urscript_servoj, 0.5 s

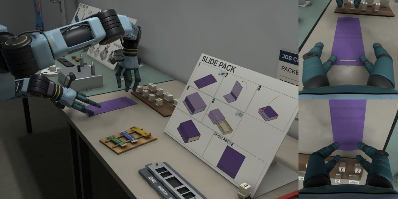R joints 106 29 -127 61 -57 78 136, 571 -243 848, -12 6 -99, 41 91 0, 39, tips 19 -28 131, 19 28 131, -19 28 131, -19 -28 131. L joints 32 0 -81 104 -19 -80 153, 405 -169 809, 78 -35 -53, -41 -91 0, 112, tips 19 66 131, 19 -66 131, -19 -38 131, -19 38 131. Torso joints 602. Base. Camera -555 -1027 1337, 80 48 -37, 51 -86 0
servoj([1.8531, 0.5021, -2.2132, 1.0640, -0.9905, 1.3662, 2.3727]) # right
rq_move(165) # right
set_thumb([0.019, -0.028, 0.131]) # right
set_index([0.019, 0.028, 0.131]) # right
set_middle([-0.019, 0.028, 0.131]) # right
set_ring([-0.019, -0.028, 0.131]) # right
servoj([0.5627, -0.0063, -1.4208, 1.8190, -0.3325, -1.3991, 2.6712]) # left
rq_move(0) # left
set_thumb([0.019, 0.066, 0.131]) # left
set_index([0.019, -0.066, 0.131]) # left
set_middle([-0.019, -0.038, 0.131]) # left
set_ring([-0.019, 0.038, 0.131]) # left
set_torso([0.602])
set_base([0.000, 0.000, 0.0000])

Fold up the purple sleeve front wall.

servoj([1.8137, 0.4878, -2.2142, 1.0285, -0.9933, 1.3461, 2.3549]) # right
rq_move(164) # right
servoj([0.5564, -0.0047, -1.4243, 1.8216, -0.3355, -1.4053, 2.6701]) # left
set_middle([-0.019, -0.039, 0.131]) # left
set_ring([-0.019, 0.039, 0.131]) # left
set_base([0.000, 0.000, 0.0001])
